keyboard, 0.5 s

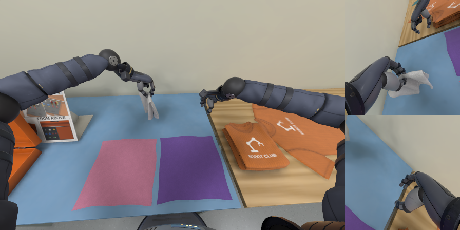R 179 416 452, -1 100 2, -19 -2 98, 44, tips 15 17 124, 24 77 125, 6 77 125, -10 40 66, -22 39 59. L -126 353 485, 4 100 2, -84 4 -54, 0, tips 15 -43 122, 23 -57 124, 6 -56 124, -10 -43 56, -22 -42 51. Base. Head -3 46. Camera 530, 0 72 70, 100 0 0

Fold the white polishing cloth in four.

L> a1
